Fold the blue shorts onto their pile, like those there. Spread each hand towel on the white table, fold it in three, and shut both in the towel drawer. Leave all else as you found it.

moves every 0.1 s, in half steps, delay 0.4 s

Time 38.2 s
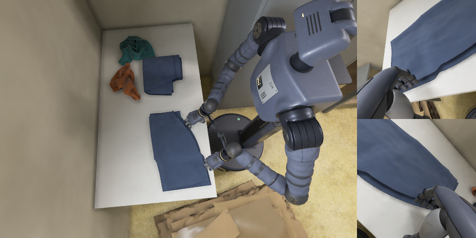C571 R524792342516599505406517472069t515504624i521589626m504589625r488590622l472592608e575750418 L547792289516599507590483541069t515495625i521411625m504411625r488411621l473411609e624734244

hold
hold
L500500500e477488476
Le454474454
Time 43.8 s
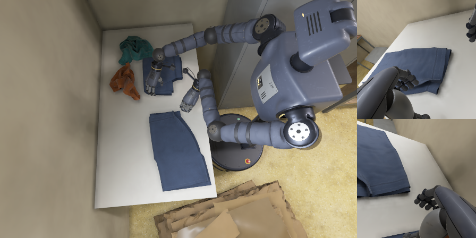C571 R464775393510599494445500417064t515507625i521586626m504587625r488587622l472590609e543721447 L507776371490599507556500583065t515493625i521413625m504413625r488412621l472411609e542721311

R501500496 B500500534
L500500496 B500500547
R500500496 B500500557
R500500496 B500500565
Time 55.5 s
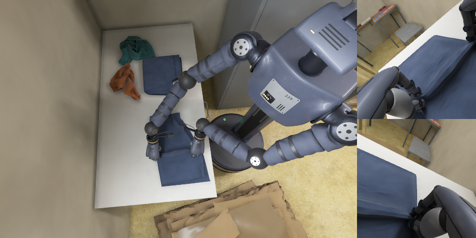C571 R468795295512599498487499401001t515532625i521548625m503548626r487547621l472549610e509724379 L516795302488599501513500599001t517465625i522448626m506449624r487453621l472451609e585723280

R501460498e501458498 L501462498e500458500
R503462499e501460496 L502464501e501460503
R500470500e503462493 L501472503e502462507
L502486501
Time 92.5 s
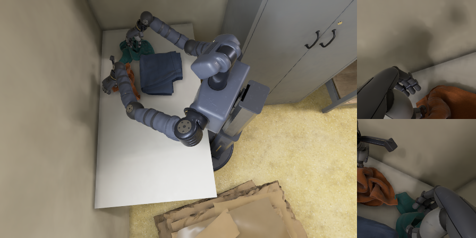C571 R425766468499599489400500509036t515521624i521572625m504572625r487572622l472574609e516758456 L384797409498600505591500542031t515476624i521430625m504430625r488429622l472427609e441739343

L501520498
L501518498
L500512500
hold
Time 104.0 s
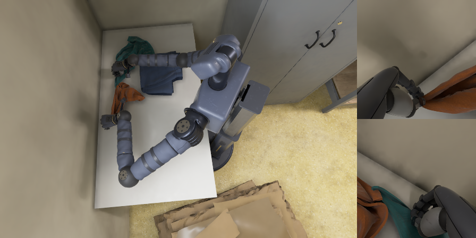C571 R390801435478598501403478509000t517546620i521554623m504554623r488554621l473557609e504762436 L393786343483598507598517497000t519462624i522448626m508448626r488453622l472451609e443730261

Rt499495501i500502501
Rt499496501m500501501r500499500l500499500
Rt499496501i500502501l500499500
Rt499496502
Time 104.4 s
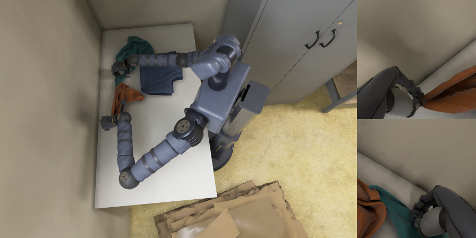C571 R390801434478598501403478509000t516543622i521554624m504554623r488553621l472555609e504762436 L393786342483598507598518497000t519462624i522448626m508448626r488453622l472451609e444729259

hold
Ri500503501
Rt498496501
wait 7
L498500484
L496498477
L497498475
L497498475
L496500473
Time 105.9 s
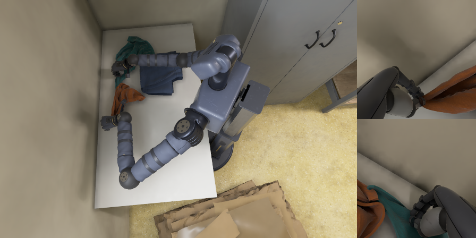C571 R390801434478597501403478509000t517540623i521554624m504554624r488551621l473553609e504762436 L393786342483598507598518497000t519462624i522448626m508448626r488453622l472451609e444729259

Rr499501501 L496500473
L496498473
L497498471
Rt496497501 L497498471
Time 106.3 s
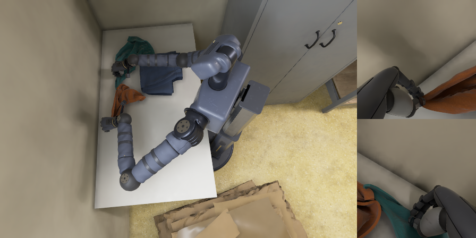C571 R390801434478597501403478509000t519540623i521554624m505554624r488550621l473553609e504762436 L393785340482598507598518497000t519462624i522448626m508448626r488453622l472451609e445728257

L495500470
hold
L495500481
hold
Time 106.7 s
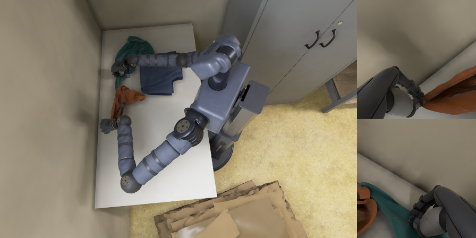C571 R390801434478597501403478509000t519539623i521555624m505553624r488549620l473553609e504762436 L393785337483598508598518497000t519462624i522448626m508448626r488453622l472451609e446727255

hold
hold
R505516521 L495502496
R505512519 L494504504e489496511
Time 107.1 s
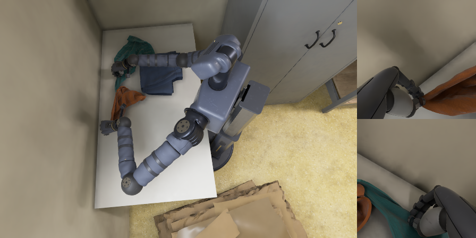C571 R390800434478597501403478509000t520540623i521555624m505553623r488549620l473553609e504762436 L393785335483598508598518497000t519462624i522448626m508448626r488453622l472451609e447726253

R505510519 L493506508e488498515
R504506517 L494504510e490504513
R504502517 L497504512
R503498514 L497504512
R503496510 L497504514
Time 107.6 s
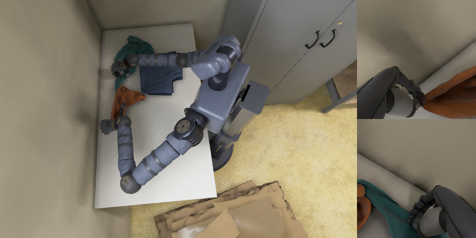C571 R390800434478598501403478509000t519539623i521556625m505553623r488549620l473553609e504762436 L393785337482598507598518497000t519462624i522448626m508448626r488453622l472451609e446727255

R502494507500500496500 L497504514
R499490504498500493500 L497502514
R498486499497500490500 L499502514
R498482495496500488500 L499502514
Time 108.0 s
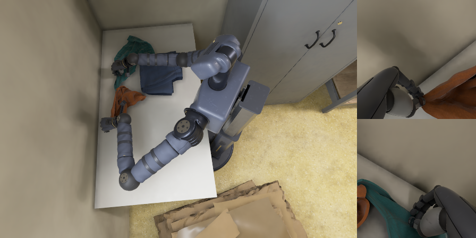C571 R391799435479598502403479509002t517538624i521557625m505553624r488550621l473553609e504762436 L393786340483598506598518497000t519462624i521448626m508448626r488453622l472451609e444728258

R499482491496500488500 L499504513
R499478487496500490500 L499504513
R499480487496500490500t499497500i500503500m500505501r500509500l500508500 L500502511
R499486491
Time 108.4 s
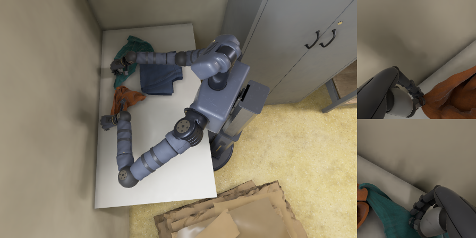C571 R391797435484599500402484510003t516537624i521557625m504554624r487551621l473553609e502760437 L392787343482598506598518497000t519462624i521448626m508448626r488453622l472451609e443729261

L501500503
Rt500499500r500503500l500503500
R500500500
hold
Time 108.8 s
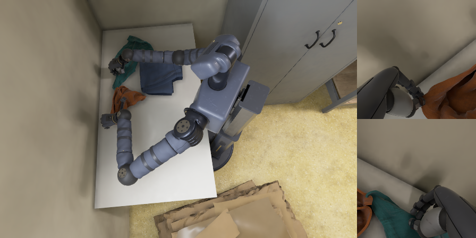C571 R391793433492600497401492510007t515536624i521558625m504557625r487555621l473557609e498755436 L392787345482598506598518497000t519462624i521448626m508448626r488453622l472451609e441731263

hold
R499500497501500498500t500491500i500509500m500509499r500509500l500509500
R500500496499500497500t500483500i500517500m500515499r500517500l499516500
R500498494499498497500t500484500i500516500m500516500l499515500
R500500494499500497500r500510500l500510500
R498500493499500497500
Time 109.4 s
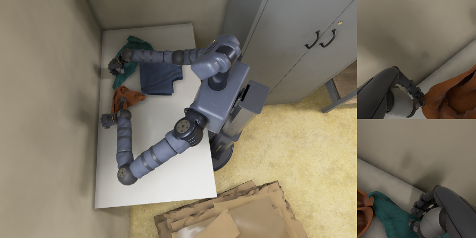C571 R391793432492600497401493510010t515534624i521560625m504560625r487560621l473562609e498755435 L392787346482598506598518497000t519462624i521448626m508448626r488453622l472451609e441731263

R500500494499500497500
R500500494499500497500
R500500494
R500500494499500497500
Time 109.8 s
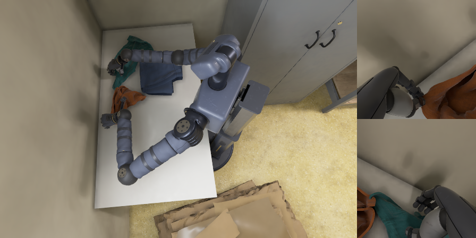C571 R391793431494600496401495510043t515518624i521576625m504576625r487576622l472578609e497754435 L392787346482598506598518497000t519462624i521448626m508448626r488453622l472451609e441731263

R500500494
R498500493499500497500e495490502
R498500493e493488506
R500498494499500497500e495488507
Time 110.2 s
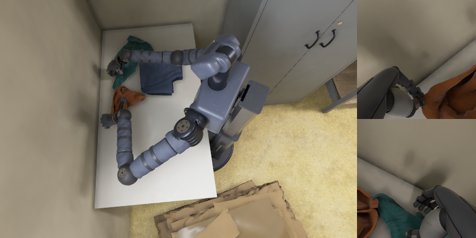C571 R391793430496600496401496510045t515517624i521577625m504577625r487577622l473579609e496754434 L392787346482598506598518497000t519462624i521448626m508448626r488453622l472451609e441731263

Re496494505
R501500498501500498500
R501500498
hold
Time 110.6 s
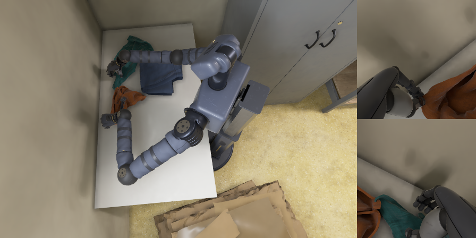C571 R390793428498600495400498510045t515517624i521577625m504577625r487577622l473579609e495752434 L392787346482598506598518497000t519462624i521448626m508448626r488453622l472451609e441731263

hold
hold
R498506484e496494500
R494514467e493492497
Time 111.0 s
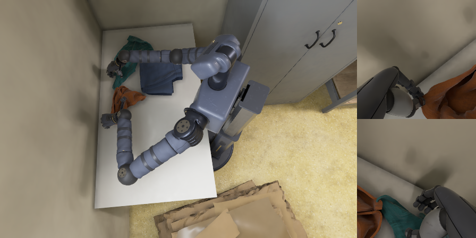C571 R390793427499600495400500510045t515517624i521577625m504577625r487577622l473579609e495751434 L392787346483598506598518497000t519462624i521448626m508448626r488453622l472451609e441731263

R494516467e493490497
R496516473e494492498
R498516484e496494499
R499518491e498496499
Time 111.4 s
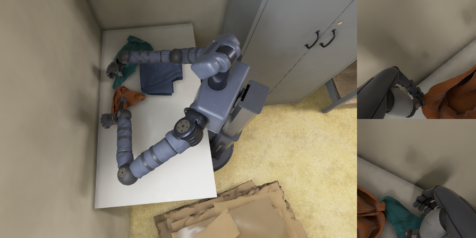C571 R390794425499600495400500510045t515517624i521577625m504577625r487577622l473579609e494750434 L392787346482598506598518497000t519462624i521448626m508448626r488453622l472451609e441731263

R500518496e498498499
R500518496e498498499
R501518498e498498499
R500518500e498498499
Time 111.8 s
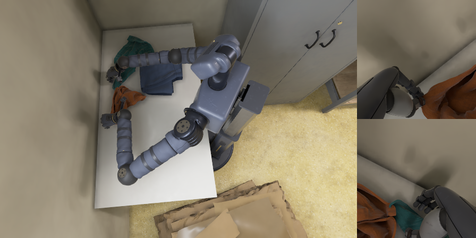C571 R389798420499600495400500510045t515517624i521577625m504577625r487577622l473579609e493749434 L392787346482598506598518497000t519462624i521448626m508448626r488453622l472451609e441731263

hold
R500504500
hold
hold
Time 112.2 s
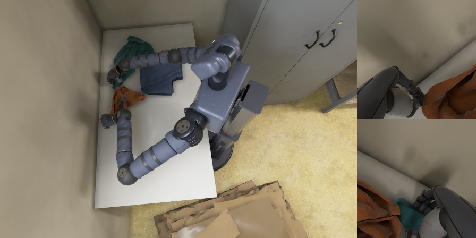C571 R389801420499600495400500510045t515517624i521577625m504577625r487577622l473579609e493748434 L392787346482598506598518497000t519462624i521448626m508448626r488453622l472451609e441731263

hold
Rt500505500i500497500m500497500r500496500l500496500
Rt500506500i500496500m500496500r500495500
Ri500496500r500495500l500496500
Rt500504500i500496500m500496500r500495500l500495500
Rt500504500i500496500m500496500r500495500
Ri500496500r500495500l500495500
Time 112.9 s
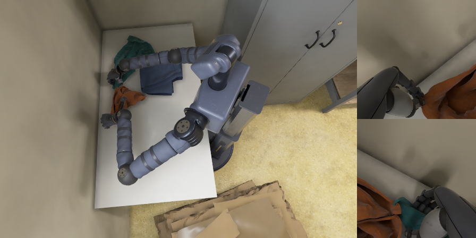C571 R389802419499600495400499510044t515517624i521577625m504576625r487577622l473579609e493748434 L392787346482598506598518497000t519462624i521448626m508448626r488453622l472451609e441731263

Rt500504500i500496500m500497501r500495500l500495500
Rt500504500i500496500m500497501r500495500l500495500
Rt500504500i500496500m500497501r500495500l500495500
Rt500504500i500496500m500496500r500495500l500495500
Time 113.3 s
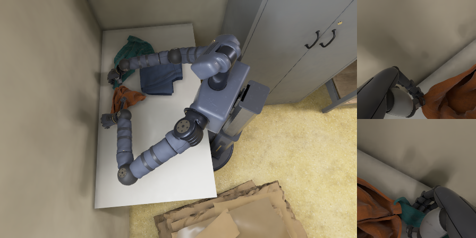C571 R389802419499600495400499510033t515523624i521571625m504571624r487570622l473573609e493748434 L392787346482598506598518497000t519462624i521448626m508448626r488453622l472451609e441731263

Rt500504500i500496500m500496500r500495500l500495500
Rt500504500i500496500m500496500r500495500l500495500
Rt500504500i500496500m499496501r500495500l500495500
Rt500504500i500496500m499496501r500495500l500495500
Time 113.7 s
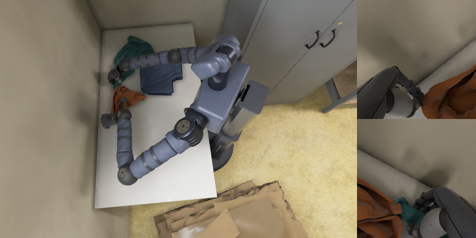C571 R389802419499600495400499510024t515527624i521567625m504567625r487564622l473567609e493748434 L392787346482598506598518497000t519462624i521448626m508448626r488453622l472451609e441731263

Rt500505500i500496500m500496500r500495500l500495500
Rt500505500i500496500m500495500r500494500l500495500
Rt500505500i500495500m500496500r500494500l500495500
Rt500506500i500495500m500496501r500494500l500495500
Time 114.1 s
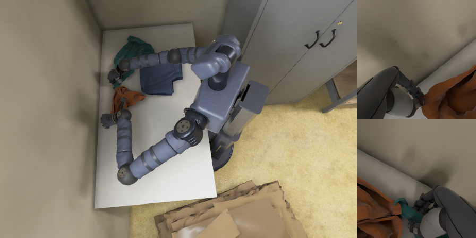C571 R389802419499600495400499510015t515532624i521562625m504562625r487558622l473561609e493748434 L392787346482598506598518497000t519462624i521448626m508448626r488453622l472451609e441731263

Rt500507499i500494500m500495500r500495499l500494500
Rt500503499i500493500m500495500
Ri500492499m500494500
Ri500491498m500499499
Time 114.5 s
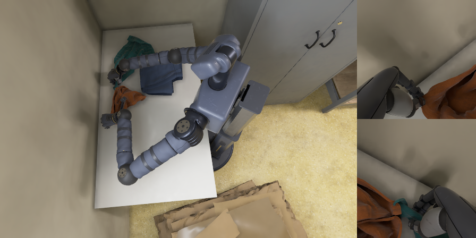C571 R389802419499600495400499510008t515534625i521558626m504557625r487552622l473555609e493748434 L392787346482598506598518497000t519462624i521448626m508448626r488453622l472451609e441731263

Rt502523493i499489496m501495497
Rt504540483i498482492m501491495
Rt507550472i497476487m501487493
hold
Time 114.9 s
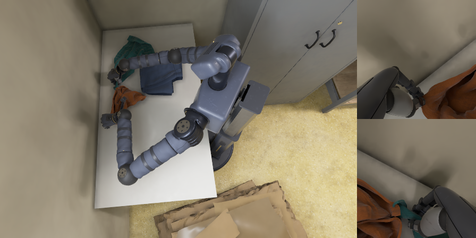C571 R389802419499600495400499510005t515533626i521553627m504553626r487548622l473549610e492748434 L392787346482598506598518497000t519462624i521448626m508448626r488453622l472451609e441731263

Ri498474486
hold
Rt507548472i497473486m503487493
hold
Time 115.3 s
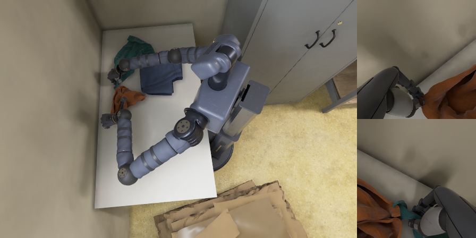C571 R389802419499600495400499510002t515535625i521553626m504553626r487549622l473549609e493748434 L392787346482598506598518497000t519462624i521448626m508448626r488453622l472451609e441731263

Rm502486493
hold
hold
hold
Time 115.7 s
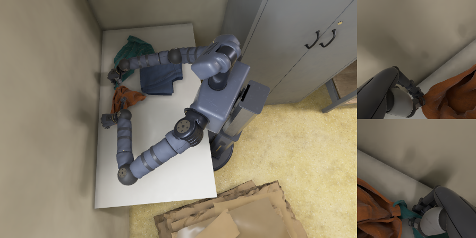C571 R389802419499600495400499510002t515537625i521553626m504553626r487549622l473549609e493748434 L392787346482598506598518497000t519462624i521448626m508448626r488453622l472451609e441731263

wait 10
R502494501 L500500500
R502484501 L499500497
R499476502 L500500494
R499474502 L501500492
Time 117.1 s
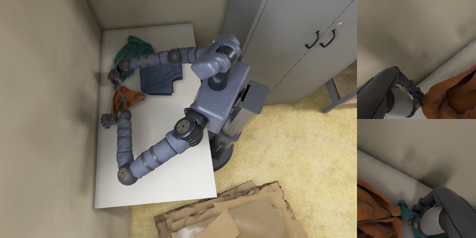C571 R389802419499600495400499510001t515537625i522554626m503553626r487549622l473549609e493748434 L392787346482598506598518497000t519462624i521448626m508448626r488453622l472451609e441731263

R499478502 L502500490
R499480502 L502500490
R499484504 L502500490
R499488508 L503500488
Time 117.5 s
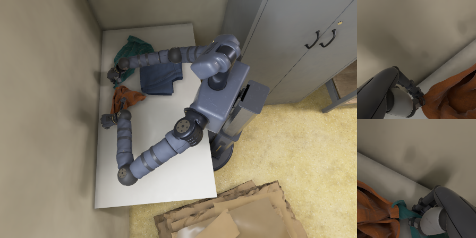C571 R389799420499600495400500510001t515537625i522554626m503553626r487549622l473549609e493748435 L392787345483598506598518497000t519462624i521448626m508448626r488453622l472451609e442731263

R499490513 L502500484
R499490514 L502498479
R499492519 L501498475
R499494523i496472486 L502500473
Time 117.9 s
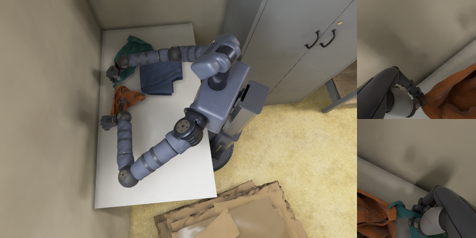C571 R389795420499600495400500510001t515537625i522554626m503553626r487549622l473549609e493746436 L392787343482598506598518497000t519462624i521448626m508448626r488453622l472451609e443730261

R500498522 L500502478
hold
hold
Rm502485492
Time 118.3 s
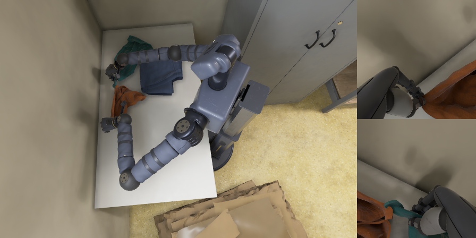C571 R389793422499600494400499509001t516537625i522554626m503553626r487549622l473549609e492745437 L393787339482598507598518497000t519462624i522448626m508448626r488453622l472451609e444729258

hold
R501502520 L500500485
R500502522 L498502482
R501502524i495470485 L499502480
R500502526 L498502478
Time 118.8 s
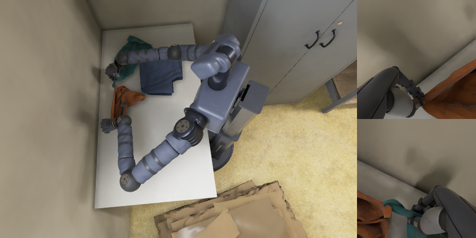C571 R388793422499600494400499509000t518539625i523555627m504553626r487547621l473549609e492745437 L393787338482598507598518497000t519462624i522448626m508448626r488453622l472451609e445728257

R502502529503502499500 L499502476
R501502530 L500502474
R502502533 L500502474
R501502535 L498504471
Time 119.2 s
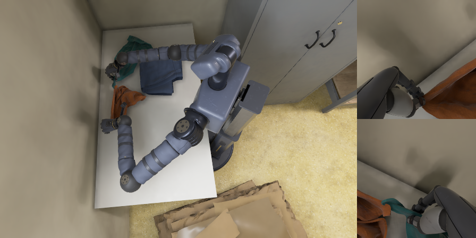C571 R388793423499600494400499509000t521539625i523555627m508554627r487547621l473549609e492745437 L393787338482598507598518497000t519462624i522448626m508448626r488453622l472451609e446728256

R503504536 L498504471
hold
Rt499545473
R502504533
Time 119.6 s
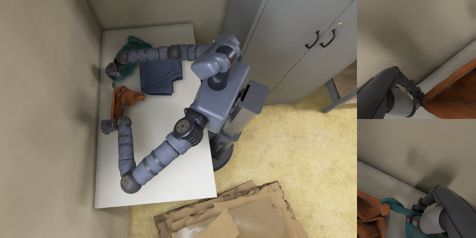C571 R388792424499600493400500508000t522539625i523555627m508554627r487547621l473549609e492744437 L393787337482598508598518496000t519461624i522448626m508448626r488453622l472451609e447727255

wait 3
R503504536 L497504471
R502504539 L495504468
R503504542 L496502466
R502504544 L497502464
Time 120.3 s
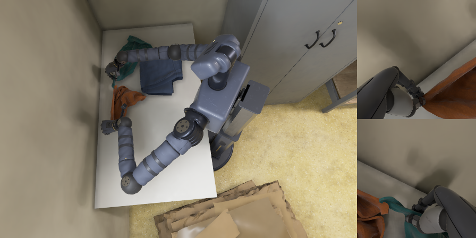C571 R388792424499600493400500508000t524540625i523556627m508552626r487547621l473549609e492744437 L393787336482598509598518496000t519461624i522448626m508448626r488453622l472451609e447727254

R503504546 L497504464
R503504546m499494497 L498504462
R503504546 L498504462t499461476i495530485
R503506546 L496504462m498506496
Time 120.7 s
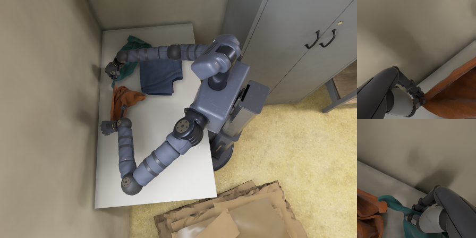C571 R388792425499600493400499507000t528540624i523556627m507548624r487547621l473549609e492744438 L393787335482598509598518496000t520461624i522447626m508448626r488453622l472451609e447727253

R503506546t492543474
L496504466
Rt486537477i496470485
hold
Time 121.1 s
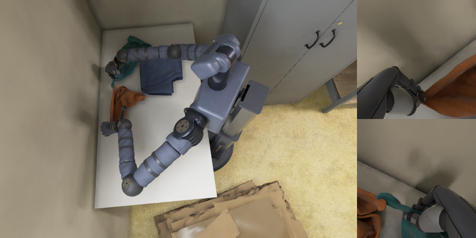C571 R388792426499600492400499507000t532542624i523556627m506542621r487547621l473549609e492744438 L394787334483598509598518496000t524457623i524444627m506456622r488453622l472451609e448726252

hold
hold
hold
Rt482533480
hold
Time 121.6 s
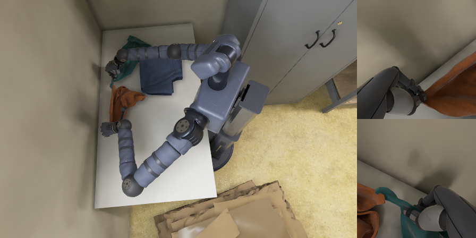C571 R388792427499600493400499507000t540549620i521553626m505540620r487547621l473549609e492744438 L394787333482598509598518496000t525457623i524444627m506457621r488453622l472451609e449726251

hold
R503502531 L498504478
R504502523 L497504486
R505502515 L495502491
R505502509 L496502494
R505500504 L496502499
